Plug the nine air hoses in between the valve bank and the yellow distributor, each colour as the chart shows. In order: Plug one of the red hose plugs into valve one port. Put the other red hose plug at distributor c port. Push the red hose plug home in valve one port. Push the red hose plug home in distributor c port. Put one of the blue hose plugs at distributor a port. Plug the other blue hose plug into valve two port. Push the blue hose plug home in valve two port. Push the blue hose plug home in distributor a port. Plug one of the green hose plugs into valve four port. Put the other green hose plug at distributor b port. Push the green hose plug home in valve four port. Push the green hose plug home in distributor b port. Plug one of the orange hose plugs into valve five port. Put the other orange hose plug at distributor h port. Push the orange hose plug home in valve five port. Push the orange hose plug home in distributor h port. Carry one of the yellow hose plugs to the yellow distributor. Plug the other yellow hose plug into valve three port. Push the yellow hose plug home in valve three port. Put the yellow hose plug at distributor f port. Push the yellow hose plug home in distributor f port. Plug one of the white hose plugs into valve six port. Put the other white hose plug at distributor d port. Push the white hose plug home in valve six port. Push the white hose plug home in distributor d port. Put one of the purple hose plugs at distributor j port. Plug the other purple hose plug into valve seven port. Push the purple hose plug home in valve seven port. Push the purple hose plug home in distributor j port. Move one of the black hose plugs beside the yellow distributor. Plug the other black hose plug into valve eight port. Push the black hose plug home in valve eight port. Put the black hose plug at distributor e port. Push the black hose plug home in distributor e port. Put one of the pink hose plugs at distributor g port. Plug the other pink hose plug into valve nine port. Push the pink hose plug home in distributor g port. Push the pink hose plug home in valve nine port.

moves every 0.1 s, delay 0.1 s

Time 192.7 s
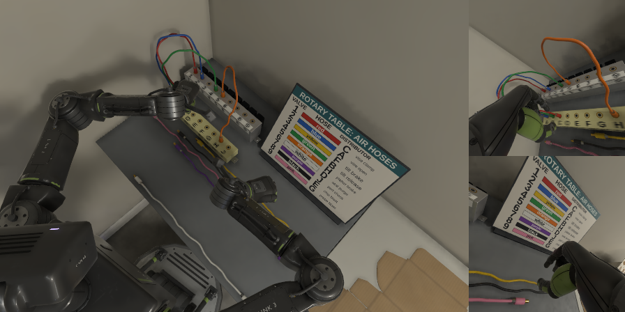C566 R525734315515599498590487542013t515527624i515566625m507543574r490540566l479540559e547680249 L467711384488598515472511405013t515473624i515433625m506457574r490460566l478461559e389681358

hold
R500499499
hold
hold
R499499499
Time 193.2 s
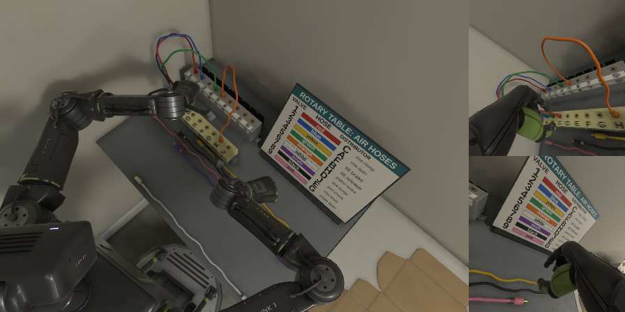C566 R525734315515599498590487542013t515527624i515566625m507543574r490540566l479540559e547680248 L467711384488598515472511405013t515473624i515433625m506457574r490460566l478461559e389681358

hold
L498499499
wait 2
B498499500
B489494500
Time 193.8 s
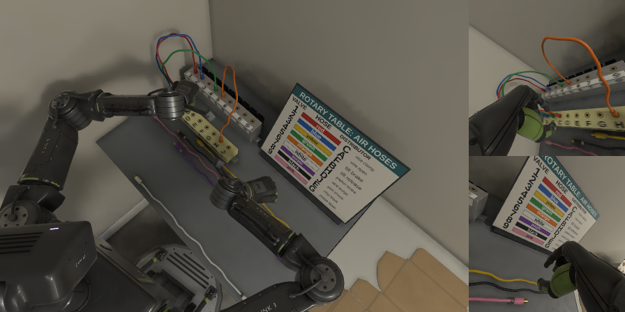C566 R525734315515599498590487542013t515527624i515566625m507543574r490540566l479540559e547680248 L466711384488598515472511405013t515473624i515433625m506457574r490460566l478461559e389681358

B477488500
B470485500
B473486500
L500497497 B484491500
